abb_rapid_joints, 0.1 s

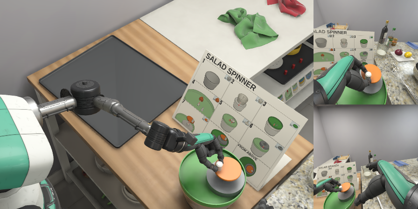R joints 21 62 26 119 -94 65 -136, 481 -305 1242, 38 69 -62, 92 -20 34, 96, tips 15 -12 123, 21 106 124, 4 106 125, -13 107 122, -28 104 102. L joints 79 18 -68 98 30 -78 112, 579 -97 1082, 30 -60 -75, -91 -42 -3, 6, tips 15 -32 124, 16 -60 125, 6 -45 62, -10 -42 56, -22 -42 51. Torso joints 270. Base. Camera 149 -546 2035, 30 58 -76, 90 -44 1
T_ROB_R: MoveAbsJ [20.8,61.5,25.6,118.9,-94.2,65.4,-136.2], vmax, fine, tool0;
T_ROB_R: g_MoveTo 96.0;
T_ROB_R: Set_thumb [15.0,-12.0,123.1];
T_ROB_R: Set_index [21.1,105.6,124.2];
T_ROB_R: Set_middle [3.9,106.3,125.3];
T_ROB_R: Set_ring [-12.5,106.7,121.6];
T_ROB_R: Set_little [-28.1,104.4,102.2];
T_ROB_L: MoveAbsJ [79.0,17.6,-68.3,98.5,30.1,-77.7,111.6], vmax, fine, tool0;
T_ROB_L: g_MoveTo 6.0;
T_ROB_L: Set_thumb [15.2,-31.5,123.7];
T_ROB_L: Set_index [15.5,-60.2,124.9];
T_ROB_L: Set_middle [6.4,-44.9,62.4];
T_ROB_L: Set_ring [-10.4,-42.0,56.2];
T_ROB_L: Set_little [-21.8,-41.6,51.0];
Set_torso [270.2];
Set_base [0.0,0.0,0.0];

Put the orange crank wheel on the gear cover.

T_ROB_L: MoveAbsJ [78.7,17.6,-68.5,98.4,29.7,-77.4,111.8], vmax, fine, tool0;
T_ROB_L: g_MoveTo 0.0;
T_ROB_L: Set_thumb [17.1,-51.2,116.8];
T_ROB_L: Set_index [18.4,-41.4,117.6];
T_ROB_L: Set_middle [6.4,-44.9,62.3];
T_ROB_L: Set_ring [-10.5,-41.6,56.0];
T_ROB_L: Set_little [-21.2,-41.1,51.3];
